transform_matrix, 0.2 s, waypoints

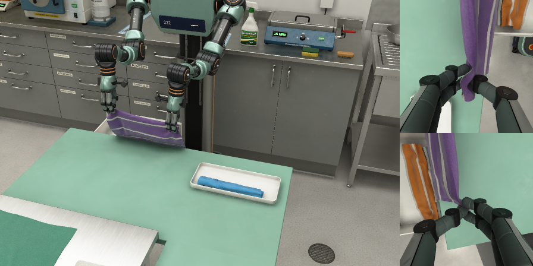R 668 -123 1020, 19 7 -98, 98 0 19, 0, tips 0 -6 144, 12 2 147, -12 2 146. L 650 134 971, 12 -7 -99, -99 0 -12, 0, tips 0 7 146, 12 -3 147, -12 -5 148. Base. Camera 1989 641 1884, -80 -24 -55, -29 96 1
right matrix: -0.011 0.982 0.191 0.668 0.998 -0.003 0.070 -0.123 0.070 0.191 -0.979 1.020; gripper: 0.000; thumb: 0.000 -0.006 0.144; index: 0.012 0.002 0.147; middle: -0.012 0.002 0.146
left matrix: -0.012 -0.992 0.123 0.650 -0.997 0.003 -0.074 0.134 0.073 -0.123 -0.990 0.971; gripper: 0.000; thumb: 0.000 0.007 0.146; index: 0.012 -0.003 0.147; middle: -0.012 -0.005 0.148
base: 0.000 0.000 0.000

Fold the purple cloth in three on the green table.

right matrix: -0.012 0.981 0.193 0.666 0.998 -0.001 0.071 -0.123 0.069 0.193 -0.979 1.021; thumb: 0.000 0.017 0.130; index: 0.012 -0.018 0.135; middle: -0.012 -0.015 0.136
left matrix: -0.012 -0.992 0.124 0.647 -0.997 0.003 -0.073 0.134 0.072 -0.125 -0.990 0.972; thumb: 0.000 -0.021 0.129; index: 0.012 0.018 0.135; middle: -0.012 0.018 0.135
base: -0.002 0.000 0.000
